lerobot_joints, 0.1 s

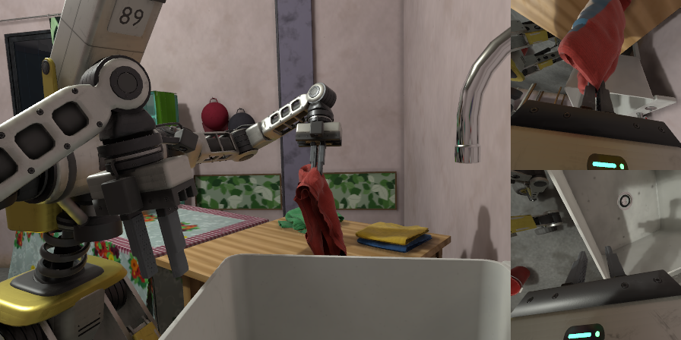R joints 69 58 -42 126 -87 112 -27, 361 -227 236, 14 10 -98, 99 1 15, 34. L joints 63 80 -37 94 116 -105 -63, 379 382 269, 4 -48 -87, 100 10 0, 5. Torso joints 306. Base. Camera 654 -608 400, -40 91 -12, 91 40 -5
{"right_j1.pos": 69.1, "right_j2.pos": 57.7, "right_j3.pos": -42.3, "right_j4.pos": 126.4, "right_j5.pos": -86.6, "right_j6.pos": 111.7, "right_j7.pos": -27.2, "right_grip.pos": 31, "left_j1.pos": 62.8, "left_j2.pos": 80.3, "left_j3.pos": -37.3, "left_j4.pos": 94.3, "left_j5.pos": 116.0, "left_j6.pos": -105.2, "left_j7.pos": -62.8, "left_grip.pos": 4, "t1.pos": 306.4, "forward.pos": 0.0, "left.pos": 0.0, "turn_left.pos": 0.0}

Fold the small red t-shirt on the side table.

{"right_j1.pos": 69.2, "right_j2.pos": 57.6, "right_j3.pos": -42.3, "right_j4.pos": 126.4, "right_j5.pos": -86.5, "right_j6.pos": 111.7, "right_j7.pos": -27.1, "right_grip.pos": 31, "left_j1.pos": 64.4, "left_j2.pos": 77.8, "left_j3.pos": -38.6, "left_j4.pos": 94.1, "left_j5.pos": 116.6, "left_j6.pos": -107.7, "left_j7.pos": -66.2, "left_grip.pos": 2, "t1.pos": 306.2, "forward.pos": 0.0, "left.pos": 0.0, "turn_left.pos": 0.0}
